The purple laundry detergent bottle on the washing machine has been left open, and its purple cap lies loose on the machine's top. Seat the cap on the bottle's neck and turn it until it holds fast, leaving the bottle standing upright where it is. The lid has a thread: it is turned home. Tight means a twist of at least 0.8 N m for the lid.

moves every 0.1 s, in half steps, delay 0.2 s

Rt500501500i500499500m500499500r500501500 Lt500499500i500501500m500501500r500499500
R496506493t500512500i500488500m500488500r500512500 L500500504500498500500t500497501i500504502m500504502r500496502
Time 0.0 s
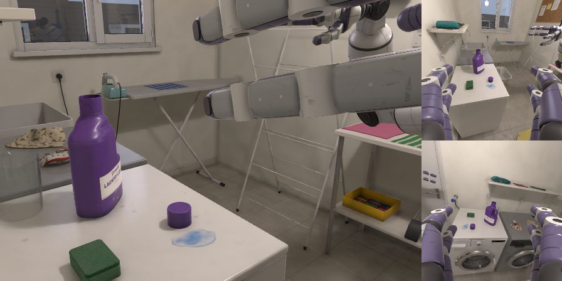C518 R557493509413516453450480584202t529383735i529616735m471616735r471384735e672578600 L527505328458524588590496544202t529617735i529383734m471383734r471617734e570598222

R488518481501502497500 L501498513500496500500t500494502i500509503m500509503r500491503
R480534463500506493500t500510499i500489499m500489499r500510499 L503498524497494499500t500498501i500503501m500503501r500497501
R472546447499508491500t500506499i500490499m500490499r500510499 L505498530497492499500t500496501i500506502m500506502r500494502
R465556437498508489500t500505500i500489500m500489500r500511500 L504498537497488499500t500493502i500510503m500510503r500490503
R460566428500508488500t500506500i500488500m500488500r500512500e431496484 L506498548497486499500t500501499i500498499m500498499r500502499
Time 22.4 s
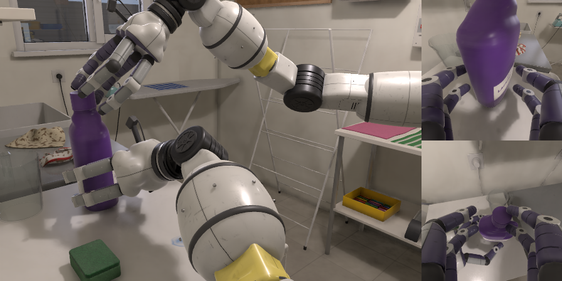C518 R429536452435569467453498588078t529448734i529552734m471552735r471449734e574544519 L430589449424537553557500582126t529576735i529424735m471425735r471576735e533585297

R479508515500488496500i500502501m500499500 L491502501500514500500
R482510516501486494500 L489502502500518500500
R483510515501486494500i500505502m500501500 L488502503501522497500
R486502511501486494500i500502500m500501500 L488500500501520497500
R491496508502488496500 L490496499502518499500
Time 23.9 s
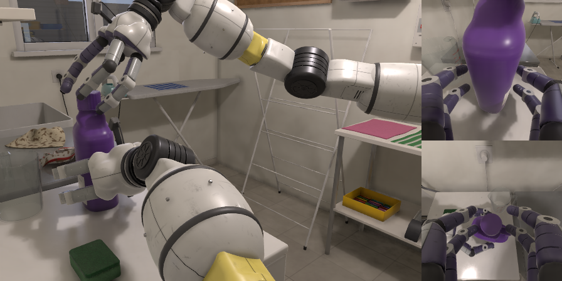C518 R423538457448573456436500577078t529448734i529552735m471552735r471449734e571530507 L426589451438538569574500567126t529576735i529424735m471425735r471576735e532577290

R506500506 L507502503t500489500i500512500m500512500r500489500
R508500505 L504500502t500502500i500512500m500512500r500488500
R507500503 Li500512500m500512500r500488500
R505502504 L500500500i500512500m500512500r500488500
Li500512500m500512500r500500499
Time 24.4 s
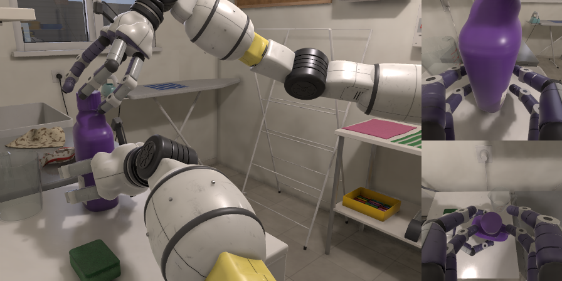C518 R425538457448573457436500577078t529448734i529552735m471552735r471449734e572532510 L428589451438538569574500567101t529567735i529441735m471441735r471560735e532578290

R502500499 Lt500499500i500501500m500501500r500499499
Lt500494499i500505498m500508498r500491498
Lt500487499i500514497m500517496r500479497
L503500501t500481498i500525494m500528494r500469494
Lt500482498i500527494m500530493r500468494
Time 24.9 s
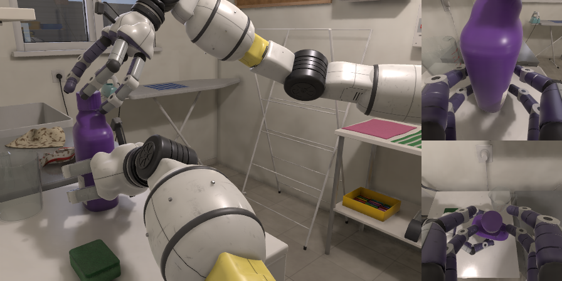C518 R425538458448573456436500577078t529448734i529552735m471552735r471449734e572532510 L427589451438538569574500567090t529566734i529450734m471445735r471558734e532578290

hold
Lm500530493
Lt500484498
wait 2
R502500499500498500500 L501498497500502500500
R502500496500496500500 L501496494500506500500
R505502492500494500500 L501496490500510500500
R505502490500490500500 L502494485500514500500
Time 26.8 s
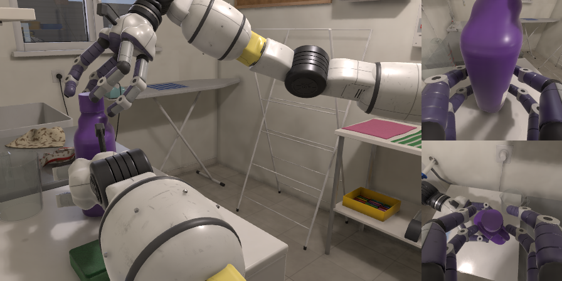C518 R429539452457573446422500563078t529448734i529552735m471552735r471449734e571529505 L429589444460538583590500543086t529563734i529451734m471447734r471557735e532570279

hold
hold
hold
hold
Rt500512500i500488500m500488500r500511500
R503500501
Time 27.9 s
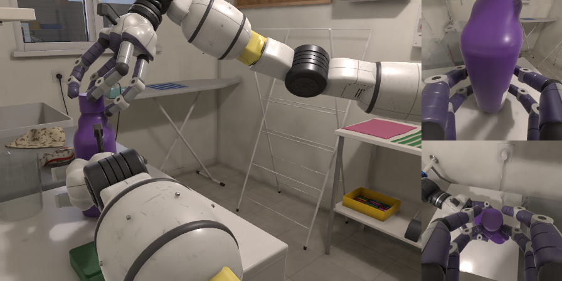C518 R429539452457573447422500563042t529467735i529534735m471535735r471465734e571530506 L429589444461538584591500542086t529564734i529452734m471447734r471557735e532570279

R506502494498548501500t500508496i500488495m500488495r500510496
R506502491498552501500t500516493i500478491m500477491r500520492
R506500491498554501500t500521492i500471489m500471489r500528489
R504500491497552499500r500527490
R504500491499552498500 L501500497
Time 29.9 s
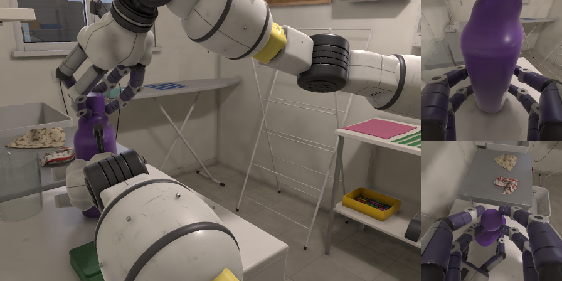C518 R430540450448574542563500577035t530470734i529530734m471532734r471469733e569521468 L429589444460537584591501542086t529564734i529452734m471447734r471557735e532570279

Rt499512496i500482494m500482494r500518495
Rt500504498i500494498m500494498r500506498
Rt500499500i500501500m500501500r500499500
Rt500497500i500503500m500503500r500497500
Rt500496500i500504500m500505500r500496500
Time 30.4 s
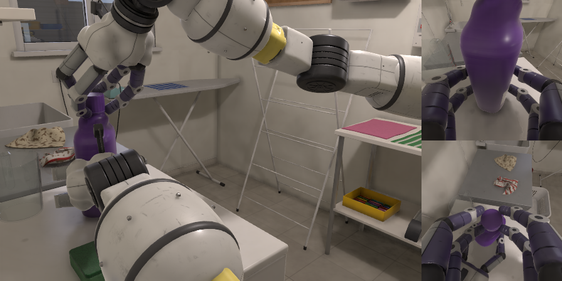C518 R430539450448574542563500577037t530468734i529531734m471532734r471468734e569521468 L429589444461538584591500542086t529564734i529452734m471446734r471557734e532570279

R500500500t499488500i500514500m500513500r500487500
Rt499487500i500512500m500510500r500486500
Rt499493500i500507500r500493500
hold
hold
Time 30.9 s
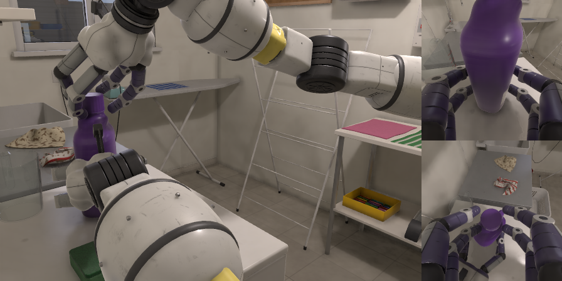C518 R430539450448574543563500577065t529454734i529545735m471544734r471454734e569521468 L429589444461538584590500543086t529563734i529451734m471446734r471557734e532570279

R500500500500498500500t500501500
R501500502500488500500r500501501
R502500503500476500500
R504502510500462500500
R502502511499450498500 L500498500
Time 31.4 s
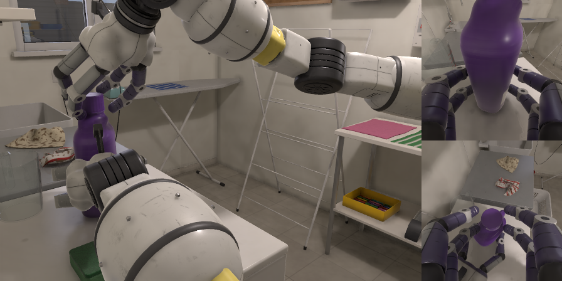C518 R430539450444573539557500582064t529455734i529545735m471545734r471455735e568524475 L429589444461538584590500543086t529563734i529451734m471446734r471557734e532570279

R503502512499444498500e506544623
R502500511496444498500
R501500509496444498500
R500500512496444498500
R500500512496444500500
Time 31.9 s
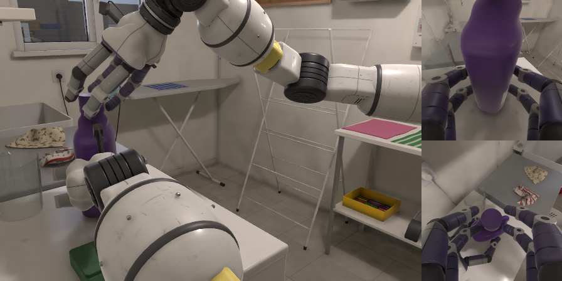C518 R430539450432573510513498599064t529455734i529545735m471545734r471455735e570535503 L429589444461538584590500543086t529563734i529452734m471446734r471557734e532570279

R499500510496444500500
R497500511497442499500
R495500510497442499500
R496500509497444499500
R495500508496446500500
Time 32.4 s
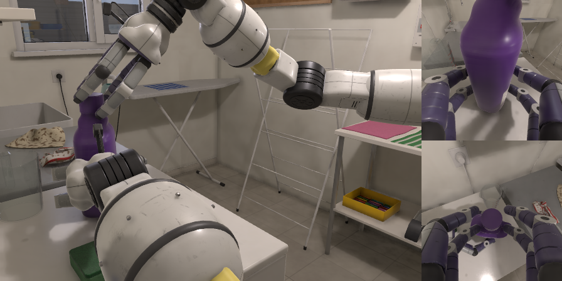C518 R430539451437574476463499593064t529455734i529545735m471545734r471455735e572541515 L429589444461538584590500543086t529563734i529451734m471446734r471557734e532570279

R494498509497446499500
R494500509497448499500
R495500503500458500500
R497500502501474502500
R497496502503490501500
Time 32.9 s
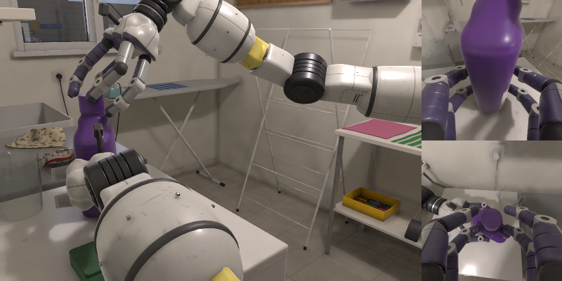C518 R430540452456573447424502565064t529455734i529545735m471545734r471455735e571532508 L429589444461538584590500543086t529564734i529452734m471446734r471557734e532570279

R498498501503500501500
hold
hold
hold
hold
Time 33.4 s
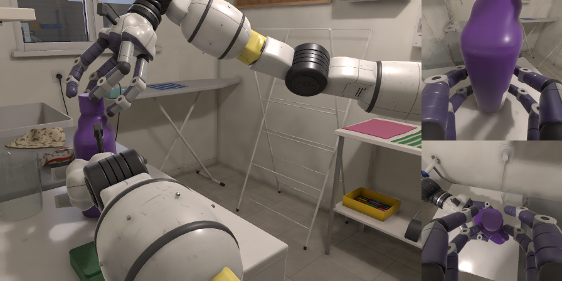C518 R429539452458573446421501561064t529455734i529545735m471545734r471455735e571528505 L429589444461538584590500543086t529563734i529452734m471446734r471557734e532570279

Rt500511500i500488500m500489500r500513500
hold
Rt500512500i500488500m500489500r500513499
Rt500511500i500488499m500489500r500513499
Rt500499500i500499500m500494501r500500499
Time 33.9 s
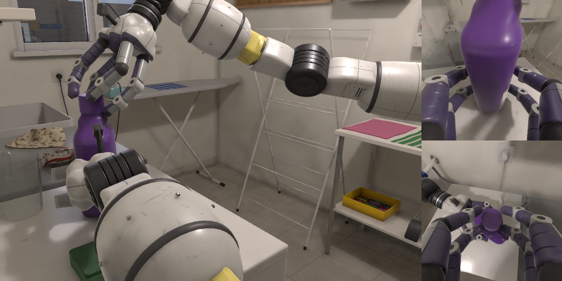C518 R429539452458573446421500562042t529466734i529534735m471534734r471466735e571528505 L429589444461538584590500543086t529563734i529452734m471446734r471557735e532570279

Rt500505497i500489496m500491496r500511496
Rt500513494i500479492m500481492r500522492
Rt500521493i500472489m500474489r500531489
R503500501500506500500t500519494m500474490
R503500501500518500500e506532541
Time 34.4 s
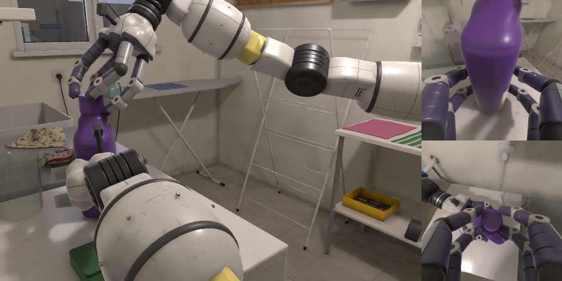C518 R429539452458573446421501562036t530469734i529531734m471532734r471468734e571528505 L429589444461538584590500543086t529564734i529452734m471446734r471557735e532570279

R504500500500534500500m500473490
R507500496500546500500
R507500493498552501500t499516494i500473490r500529489 L500500500
R505500492498556501500
R505500492498554501500
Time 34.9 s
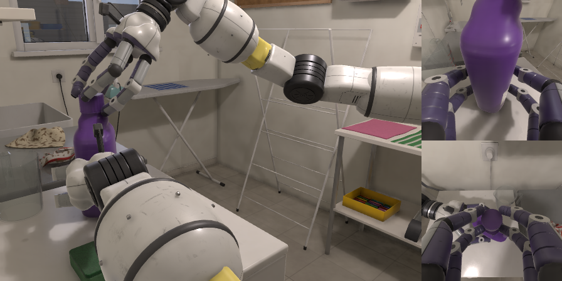C518 R430539452444574463445500584035t530470733i529531734m471532734r471469734e573538515 L429589444461538584591500542086t529564734i529452734m471446734r471557734e532570279

R504500491500550500500
R503500493500548500500
R502500492500548500500
R502500492500544500500
R500500493503540501500
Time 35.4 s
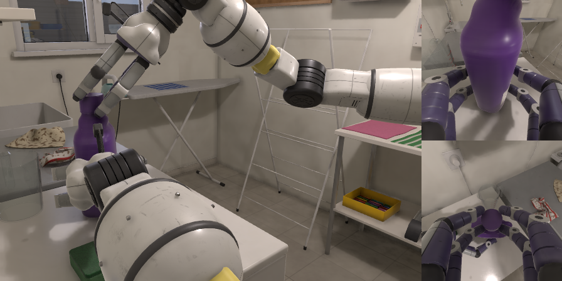C518 R430539451433573492490501599035t530470734i529531734m471532734r471469734e572539512 L429589444461538584591500542086t529563734i529452734m471446734r471557734e532570279

R500500493503538501500
R500500493503540501500e491472444
R500500493502540499500
R500500493502540499500
R499500494501540502500
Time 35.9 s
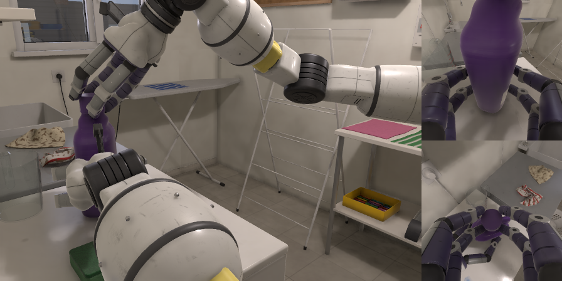C518 R430539450435574517525501597035t530470733i529531734m471532734r471469734e569533498 L429589444461538584591500542086t529563734i529451734m471446734r471557734e532571279

R499500494501542502500
R499500494501540502500m501471489r501527491
R499500494501536502500
R500500496502528503500
Rm501471489r501524492
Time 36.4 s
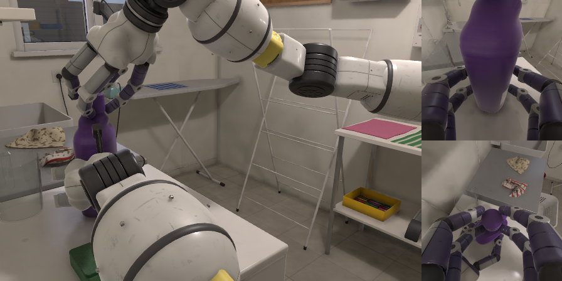C518 R430539450444575535553500585035t530471733i529531734m471533734r471471733e568525478 L430589444463538585592500540087t529563734i529451734m471446734r471557734e532572280

hold
hold
R498500501500512504500 L500500500500490500500
R497500499500516504500 L500500500499488498500e500476488
R499500498500518504500 L502500499499484498500
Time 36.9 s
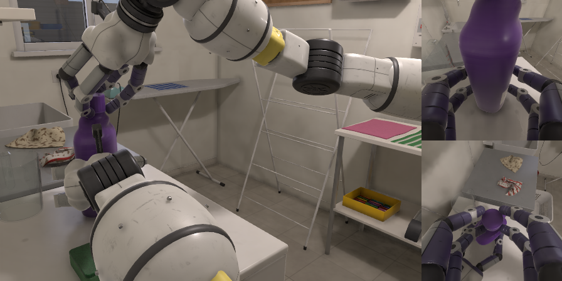C518 R430539450446575538557499582035t530471733i529532735m471533734r471472733e569523473 L430589444463537585592501540087t529563734i529451734m471445735r471556734e532572280

R499500498501520506500 L502500499499484498500
R500500500501518506500 L502500499500484500500
R497500499500516504500i501471488m501470488r501522493
R498500501500514504500 L497500499499488498500
hold
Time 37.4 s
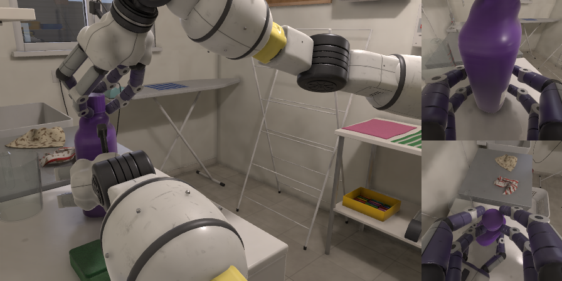C518 R430539450449575542563498578035t530471733i529532735m471533734r471472732e570519465 L430589444458537583589501545087t529562734i529450735m471445735r471556734e532568278

hold
hold
hold
R498500501500504507500t500511497i501478492m501477492r501516496 L496500498499494498500t500488498i500521495m500522496r500477496
R501500502500498507500t500504499i500492498m500492498r500506499 L493500497499498498500t500496500i500507499m500508499r500492499
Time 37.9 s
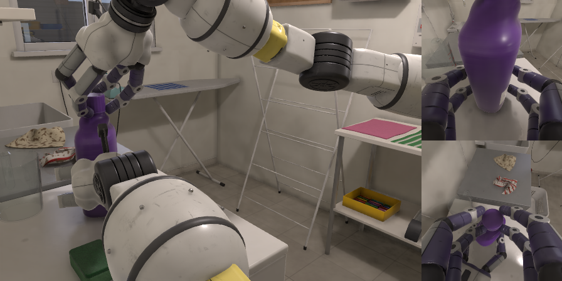C518 R430539450450575543563498577035t530471733i529532735m471533734r471472732e570519464 L430589444458537583589500545087t529562734i529450735m471445735r471556734e532568278

R500500504499496506500t500499500i500501500m500501500r500499500 L494500499t500501500i500499500m500499500r500501500
R499498503499498503500t500497500i500503500m500503500r500498500 Lt500503500i500497500m500497500r500503500
R501498502501500502500t500496499i500505499m500505500r500496499 L498500497t500505500i500495500m500495500r500504500
R500500500t499482500i500518499m500518500r500482500 L499498494t500517500i500474499m500480499r500519500
Rt500481501i500519499m500521500r500475501 L508494483502494499500t500525500i500468500m500474500r500531500
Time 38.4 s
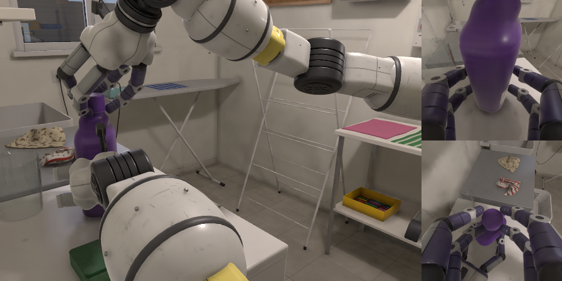C518 R430539450446574540559500581043t530467733i529536735m471536734r471468733e569523472 L430589444458538583589500545094t529566734i529447735m471441735r471560734e532568278

R501498497t500487501i500512499m500513500r500482501 L522488470500492500500t500516500i500476500r500522500
R504482495i500503500m500503500r500494501 L535482455500488500500t500502500r500508500
R509464492 L544474447499486498500m500498499r500499500
R515448491e510462489 L555470445498484497500r500498500
R520440487500498500500m500499500 L564466448495482496500
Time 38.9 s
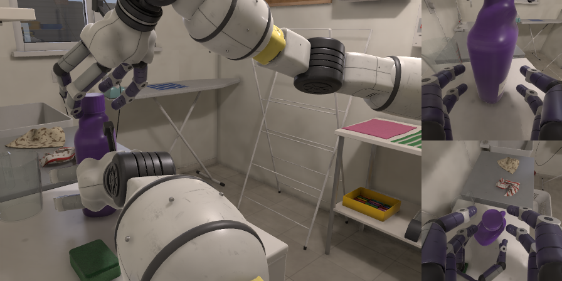C518 R431536449446573541560500580077t530449734i529552735m471553734r471447734e569521471 L436585435451538578585500553143t529585734i529416735m471416735r471585735e535566267

R536442490502492503500 L570464457494480494500
R551452487501486506500 L570462461493478493500
R562468494503482508500 L563470468491480494500e502478485
R568480496503480505500e501532600 L556472472491482494500
R571486493503478505500e504530589 L549476477494486494500
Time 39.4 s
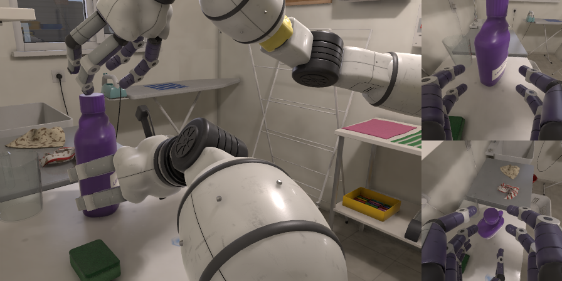C518 R441522446438569537552502586077t530449734i529552735m471552734r471448734e569521485 L452576422438542566573499568142t529584734i529416735m471416734r471584734e538565256

R578488494503476505500e509532591 L541480482494488494500
R586490494504474507500e513534589 L531490485494490494500
R587488496504472507500e516530587 L516490492
R581490494505474504500e517528572
R561490495503480501500e513516548
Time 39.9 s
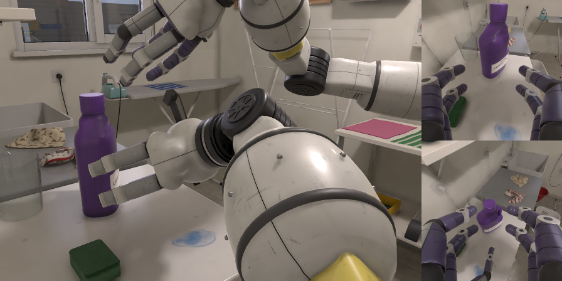C518 R462518443423559523530502595077t530449734i529552735m471552734r471448734e572532512 L462571417433546558565500576142t529584734i529416735m471416734r471584734e538561255

R540498496502488499500e508506524
R520500497501494497500 L500504500
hold
hold
hold
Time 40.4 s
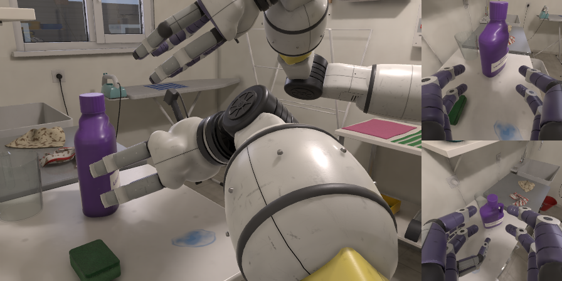C518 R472516442419557515519500598077t530449734i529552735m471552734r471448734e575535521 L462571417433547558566500576142t529584734i529416735m471416734r471584734e538561256

hold
hold
hold
hold
R500500500
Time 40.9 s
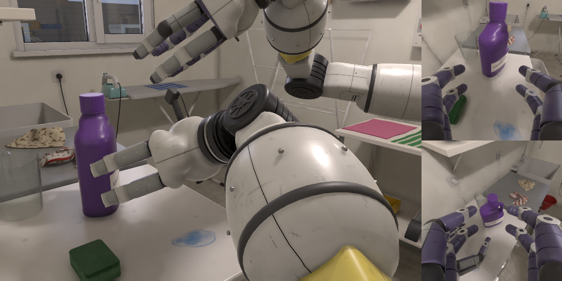C518 R472516442420558515519500598077t530449734i529552735m471552734r471448734e575534520 L462571417433547558565500576142t529584734i529416735m471416734r471584734e538561256

hold
hold
hold
hold
hold
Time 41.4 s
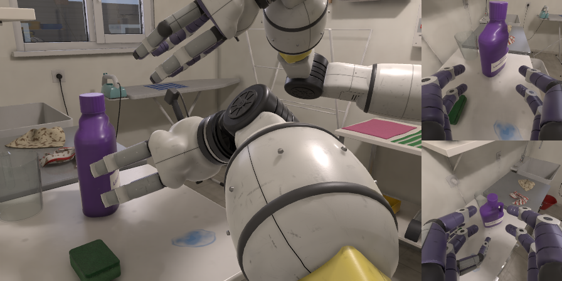C518 R472516442420558515519500598077t530449734i529552735m471552734r471448734e575534520 L462571417433547558566500576142t529584734i529416735m471416734r471584734e538561256

hold
hold
hold
hold
hold
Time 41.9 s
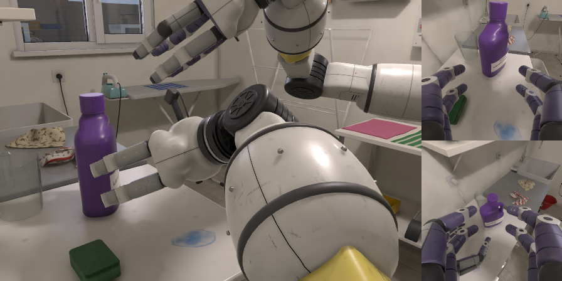C518 R472516442420558515519500598077t530449734i529552735m471552734r471448734e575534520 L462571417433547558566500576142t529584734i529416735m471416734r471584734e538561256

done
